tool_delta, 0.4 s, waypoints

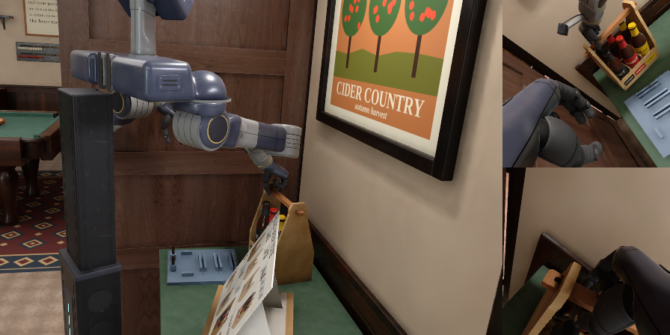R 117 515 1541, -2 99 15, 94 -3 34, 15, tips 15 25 124, 15 69 125, 6 42 70, -10 41 62, -21 39 56. L -259 346 1563, 0 100 -1, -99 0 -11, 31, tips 15 -24 125, 24 -70 125, 7 -70 125, -10 -40 66, -22 -39 59. Base. Camera 788, 2 27 96, 100 -6 0

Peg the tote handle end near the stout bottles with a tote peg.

R500500475500500501485t501510497i502489497m500501503r500500503l500500502 L500500500500500500499t500500500m500501500r500500500l500500500 B500500500
